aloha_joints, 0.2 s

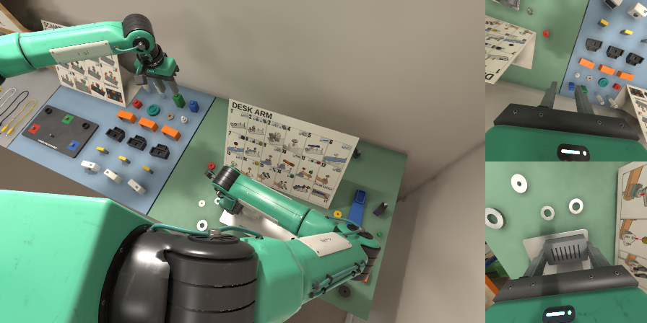R joints 17 38 -66 108 -149 80 -8, 354 -167 33, 0 1 -100, 94 -34 0, 77. L joints 85 21 -97 86 -95 81 -125, 622 48 321, 0 0 -100, 19 98 0, 37. Torso joints 871. Base. Camera 89 -326 968, 41 15 -90, 11 -99 -11
[1.475, 0.361, -1.692, 1.496, -1.651, 1.411, -2.185, 0.33, 0.305, 0.670, -1.160, 1.884, -2.593, 1.392, -0.135, 0.70, 0.871, 0.000, 0.000, 0.000]

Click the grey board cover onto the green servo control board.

[1.475, 0.361, -1.692, 1.496, -1.651, 1.411, -2.185, 0.33, 0.305, 0.671, -1.159, 1.884, -2.591, 1.392, -0.135, 0.84, 0.871, 0.000, 0.000, 0.000]
